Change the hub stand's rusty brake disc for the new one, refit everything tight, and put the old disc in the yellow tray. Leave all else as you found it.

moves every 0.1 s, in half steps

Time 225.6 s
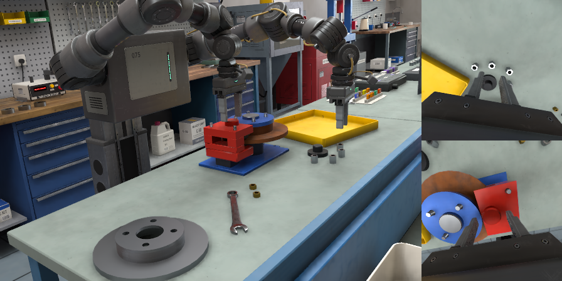C517 R511581563500600500436500423062e469490523 L597592563500600500446500416034e556511610

R498528499
R500516500
hold
R500504500
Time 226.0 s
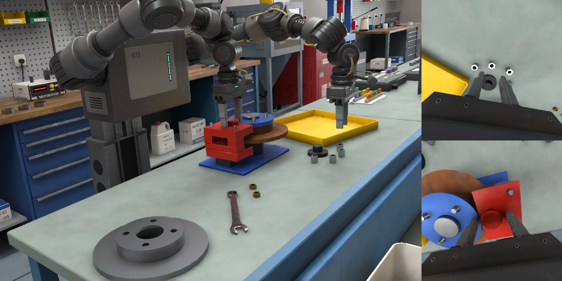C517 R511584563501600500436500423062e470493522 L596592563500600500446500416034e556511610

hold
hold
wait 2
R500498500500500500473
hold
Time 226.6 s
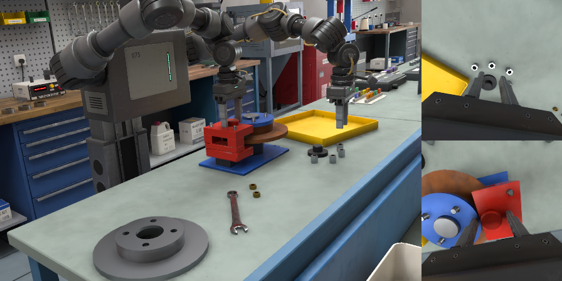C517 R511584563500600500436500423062e470493522 L596592563500600500446500416034e556511610

hold
hold
hold
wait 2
R500492500
